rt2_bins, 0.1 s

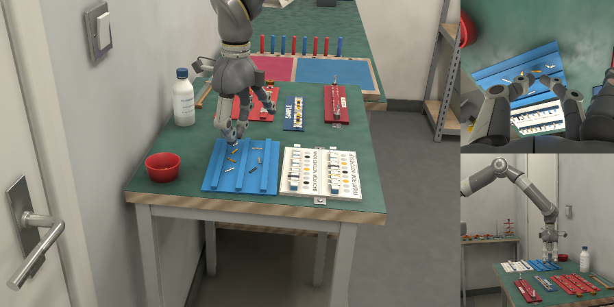R 576 -339 57, 1 0 -100, -55 -84 0, 8, tips 0 -16 176, 30 125 157, 0 14 178, -30 125 157. Base. Camera 636 616 536, -4 -87 -49, -100 5 -1

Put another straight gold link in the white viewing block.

0 128 128 123 128 128 128 242 128 128 128 128 128 128 128 128 128 128 128 128 128 128 128
